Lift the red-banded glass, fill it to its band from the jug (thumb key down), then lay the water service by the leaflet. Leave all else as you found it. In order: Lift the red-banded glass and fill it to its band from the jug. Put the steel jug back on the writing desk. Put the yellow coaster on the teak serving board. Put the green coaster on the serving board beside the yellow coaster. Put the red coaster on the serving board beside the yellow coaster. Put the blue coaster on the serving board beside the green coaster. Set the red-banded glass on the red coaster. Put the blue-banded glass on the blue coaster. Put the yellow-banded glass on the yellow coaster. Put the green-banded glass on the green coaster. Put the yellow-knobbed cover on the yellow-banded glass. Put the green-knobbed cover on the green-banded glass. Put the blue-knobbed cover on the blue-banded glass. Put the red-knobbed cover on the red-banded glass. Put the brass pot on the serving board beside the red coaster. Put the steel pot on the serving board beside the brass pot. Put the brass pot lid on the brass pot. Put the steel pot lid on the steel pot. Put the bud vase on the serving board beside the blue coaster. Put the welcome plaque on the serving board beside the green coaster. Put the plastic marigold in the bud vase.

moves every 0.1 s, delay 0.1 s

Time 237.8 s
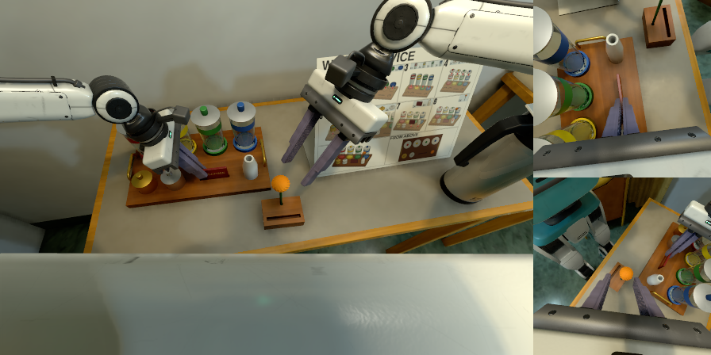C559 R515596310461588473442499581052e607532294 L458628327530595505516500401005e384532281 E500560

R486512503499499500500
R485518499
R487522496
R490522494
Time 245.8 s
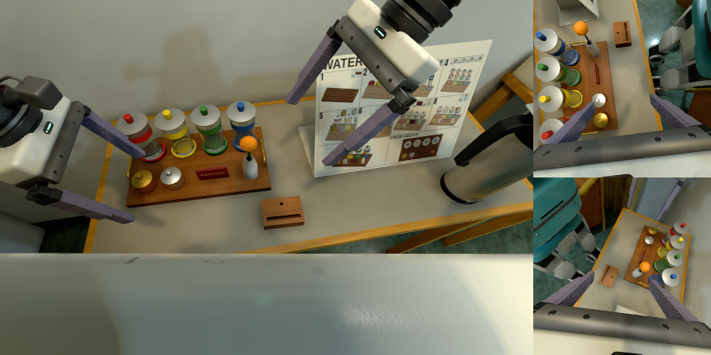C559 R518574318451586485460493591128e614525288 L438594300531595505516500401128e365528243 E500560

hold
hold
hold
hold
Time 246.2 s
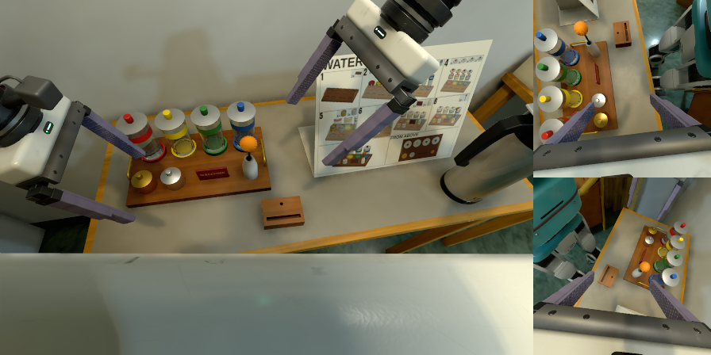C559 R518574318451586485460493591128e614525288 L438594300531595505516500401128e365528243 E500560

hold
hold
hold
hold
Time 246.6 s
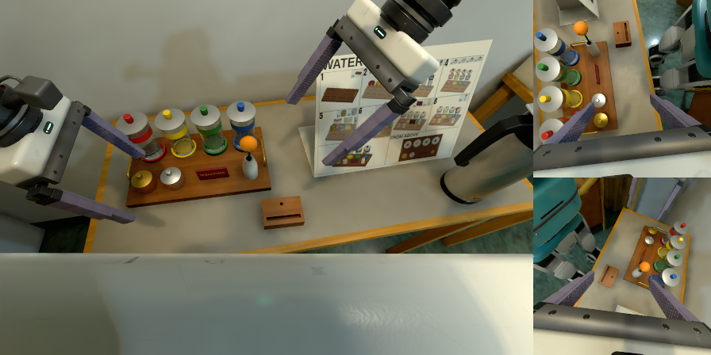C559 R518574318451586485460493591128e614525288 L438594300531595505516500401128e365528243 E500560

hold
hold
hold
hold
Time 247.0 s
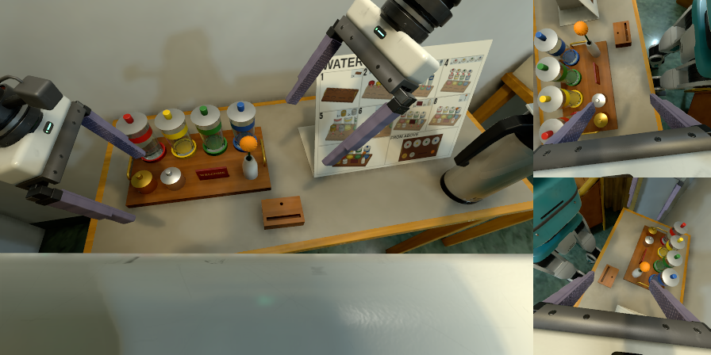C559 R518574318451586485460493591128e614525288 L438594300531595505516500401128e365528243 E500560

done
